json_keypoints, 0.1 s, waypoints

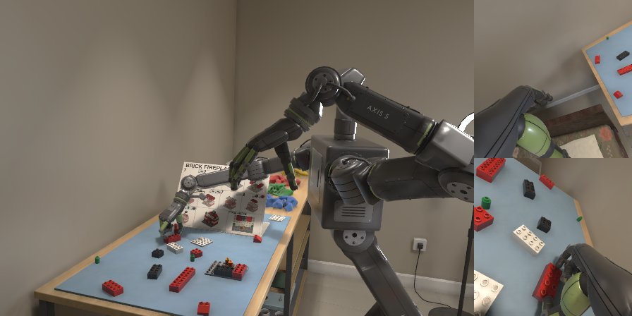R 605 -275 826, 0 0 -100, 62 78 0, 34, tips 15 13 109, 15 80 110, 7 44 74, -10 41 66, -21 39 59. L 277 403 1228, 0 0 -100, -100 0 0, 96, tips 15 12 123, 21 -106 124, 4 -106 125, -13 -107 122, -28 -104 102. Base. Camera 313 1139 1410, 3 -98 -18, -100 -3 3
{"right": {"points": [605.2, -275.2, 946.3, 588.2, -296.3, 826.3, 621.4, -254.2, 826.2], "thumb": [14.9, 13.2, 109.1], "index": [15.4, 79.8, 109.7], "middle": [6.5, 43.7, 73.9], "ring": [-9.5, 40.5, 66.0], "little": [-21.4, 39.3, 59.2]}, "left": {"points": [276.8, 403.0, 1347.9, 218.7, 402.8, 1227.9, 334.7, 402.9, 1227.8], "thumb": [15.0, 12.0, 123.1], "index": [21.1, -105.7, 124.2], "middle": [4.0, -106.2, 125.3], "ring": [-12.6, -106.9, 121.5], "little": [-28.2, -104.4, 102.2]}, "base": [0.0, 0.0, 0.000]}

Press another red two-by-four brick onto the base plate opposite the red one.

{"right": {"points": [605.0, -275.6, 944.9, 590.4, -293.3, 825.0, 618.7, -258.1, 824.8], "thumb": [15.9, 18.7, 106.1], "index": [16.4, 74.8, 107.7], "middle": [6.6, 43.7, 73.9], "ring": [-9.6, 40.6, 65.8], "little": [-21.1, 38.6, 59.6]}, "left": {"points": [276.4, 402.5, 1348.0, 218.5, 402.4, 1228.0, 334.5, 402.4, 1228.0]}, "base": [-0.8, 0.2, 0.000]}
